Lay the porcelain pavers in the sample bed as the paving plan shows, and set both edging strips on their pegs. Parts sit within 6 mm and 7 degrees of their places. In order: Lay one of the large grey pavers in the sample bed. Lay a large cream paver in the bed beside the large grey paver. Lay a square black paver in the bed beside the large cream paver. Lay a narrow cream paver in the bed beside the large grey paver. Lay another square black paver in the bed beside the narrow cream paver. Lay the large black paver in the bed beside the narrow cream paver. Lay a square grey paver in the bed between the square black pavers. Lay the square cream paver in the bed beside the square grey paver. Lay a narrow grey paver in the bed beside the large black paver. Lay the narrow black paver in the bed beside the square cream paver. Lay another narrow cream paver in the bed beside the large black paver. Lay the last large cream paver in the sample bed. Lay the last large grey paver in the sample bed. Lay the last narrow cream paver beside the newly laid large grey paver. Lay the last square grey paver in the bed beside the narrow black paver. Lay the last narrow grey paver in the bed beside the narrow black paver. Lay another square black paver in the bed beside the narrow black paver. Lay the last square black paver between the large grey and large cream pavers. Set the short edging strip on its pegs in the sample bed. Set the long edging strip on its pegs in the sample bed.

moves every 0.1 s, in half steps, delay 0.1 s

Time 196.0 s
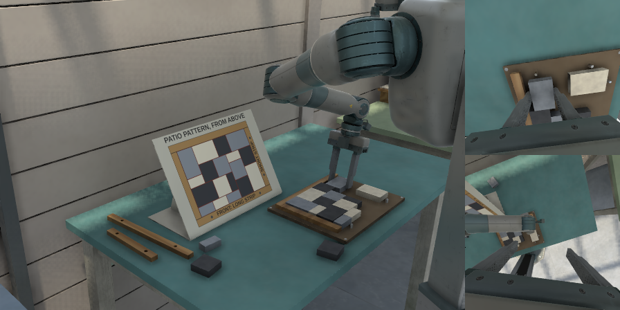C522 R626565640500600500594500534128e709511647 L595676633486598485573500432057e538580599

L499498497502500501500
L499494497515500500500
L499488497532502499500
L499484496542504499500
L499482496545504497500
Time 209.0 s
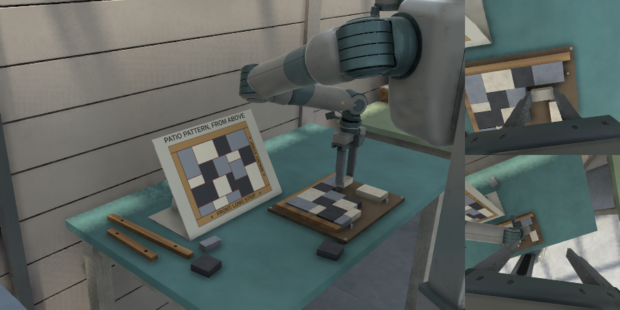C522 R626565640500600500594500534128e709512647 L596668624500600500568500573056e521578592

hold
hold
L499498497
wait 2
L498510499e504500501
L496524499
L494534500
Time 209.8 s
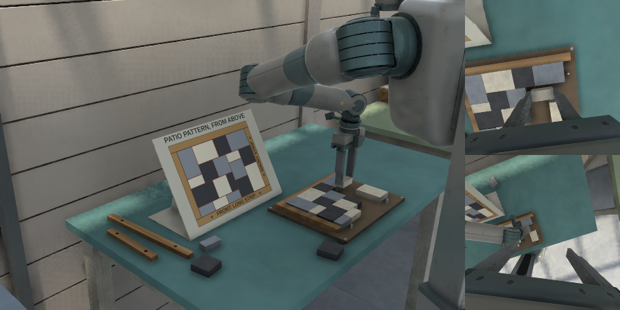C522 R626565640500600500594500534128e709512647 L596669624500600500568500573056e521578592

L494534500
L494526500
L497518501
L498510499
hold
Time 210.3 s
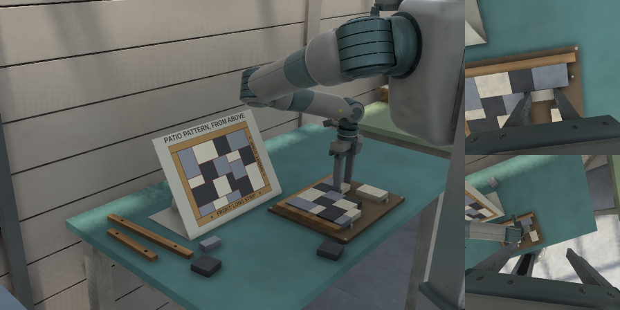C522 R626565640500600500594500534128e709511647 L595675624500600500568500573056e521581591

L499500497
hold
hold
L499500497500500500510
L499500497500500500506
hold
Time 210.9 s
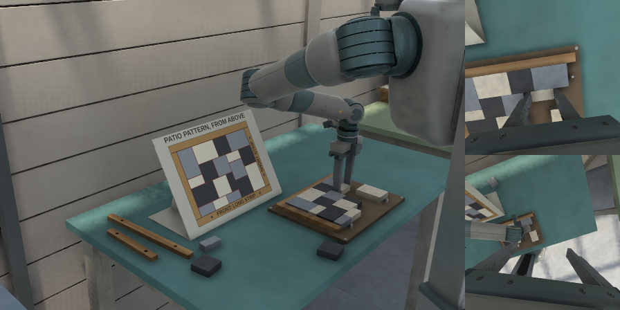C522 R626565640500600500594500534128e709511647 L595676624500600500568500573066e522581591

hold
L501496498497500503500
L501492498490500512500
L501488498482500517500
L501486498479500521500
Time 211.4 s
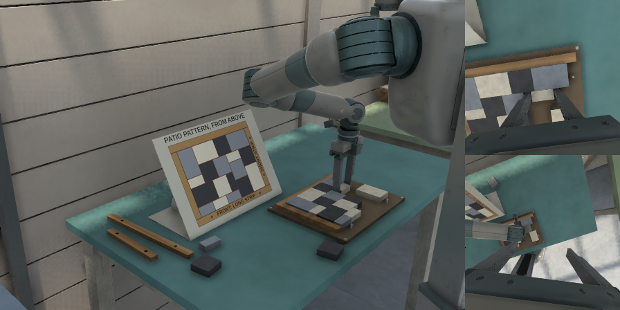C522 R626565640500600500594500534128e709511647 L595676624497600496568505573062e523581592

L497488495482500517500
L490492486488500511500
L481496479
L478498476
L481498479
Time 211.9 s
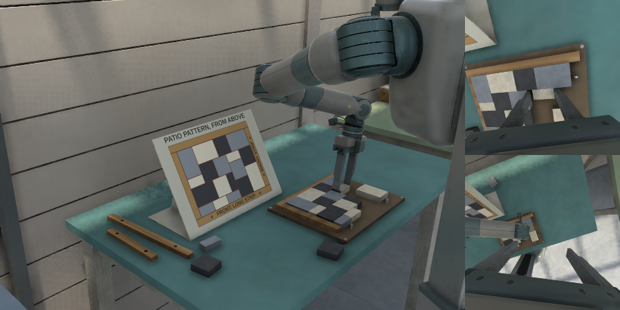C522 R627565640500600500594500534128e709511647 L594674623487598486567519572062e530579596

hold
L496498492
hold
hold
hold
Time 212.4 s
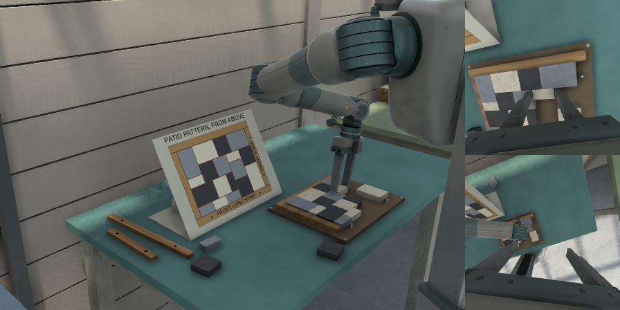C522 R626565640500600500594500534128e709511647 L592674621487598486567519572062e528579595

L499476502
L499454508
L484442524
L461448542500500500511
L431468560502504501500
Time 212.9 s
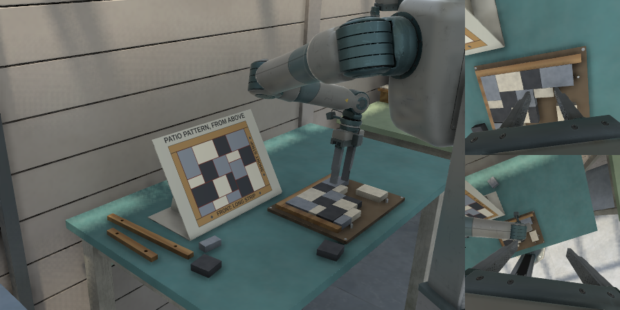C522 R626565640500600500594500534128e709511647 L591667623487598486567519572062e527576596

L410484572502512501500
L399496579506524500500e466470494
L399500581508536501500
L407500582511542499500
L415498584511544499500
